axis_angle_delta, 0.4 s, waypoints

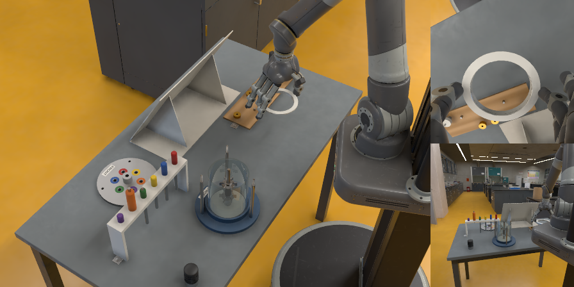R 359 -235 149, 0 0 -100, 74 67 0, 119, tips 0 -74 176, 30 97 175, 0 69 179, -30 98 175. Base. Camera 291 1197 1431, 13 -67 -73, -98 -19 0

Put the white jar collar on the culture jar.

position: 5.0 10.0 4.1; rotation: 0.06 -0.02 1.00 9.0; gripper: 10.5; thumb: 0.0 0.9 0.1; index: 0.0 -0.3 0.1; middle: 0.0 -1.4 0.1; ring: 0.0 -0.3 0.1
base: 0.0 0.0 -0.1
